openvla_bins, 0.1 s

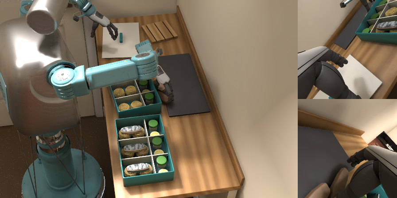R 68 -29 1910, 8 78 63, 58 48 -66, 96, tips 15 -10 124, 21 104 125, 4 103 125. L -227 -315 2087, 0 70 72, -99 -10 10, 96, tips 15 11 123, 21 -103 125, 4 -105 125. Base. Camera 1386, 0 -70 -71

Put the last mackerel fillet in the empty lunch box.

127 129 129 128 128 128 255 128 128 128 128 128 128 128 128 128 128 128 128 128 128 128 255 128 128 128 128 128 128 128 128 128 128 128 128
